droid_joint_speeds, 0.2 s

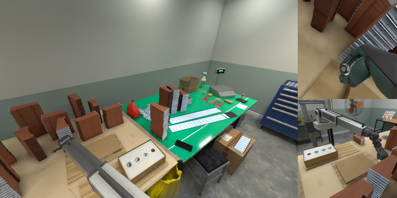R joints -8 80 322 -11 -43 18, 948 120 60, 2 0 -100, 100 -7 2, 36, tips 15 19 122, 24 70 123, 6 69 123, -8 29 71, -17 30 62. Torso joints 696. Base. Camera 20 108 904, 63 -62 -48, -70 -71 0

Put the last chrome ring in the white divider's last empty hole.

[0.05, 0.26, -0.082, 0.09, -0.25, -0.14, 0.78, 0.005, 0.000, 0.000, 0.000, 0.000, 0.000, 0.000, 0.000, 0.000, 0.001, -0.004, -0.012, 0.001, -0.001, -0.009, 0.000, 0.000, 0.000, 0.00]
